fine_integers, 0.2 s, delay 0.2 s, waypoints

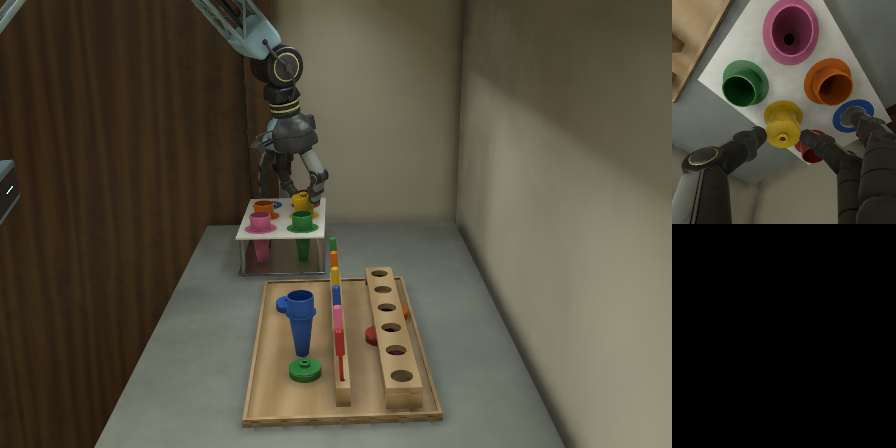R 744 187 139, 17 10 -98, -52 86 0, 43, tips 0 -35 175, 30 95 176, 0 31 177, -30 95 176. Camera 508 -1234 570, 20 92 -33, 98 -22 -2
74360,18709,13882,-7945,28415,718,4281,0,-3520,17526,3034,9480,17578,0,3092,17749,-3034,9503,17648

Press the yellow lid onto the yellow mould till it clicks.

74289,18763,12858,-7941,28411,718,2851,0,-3018,17428,3034,9506,17543,0,2360,17598,-3034,9495,17655
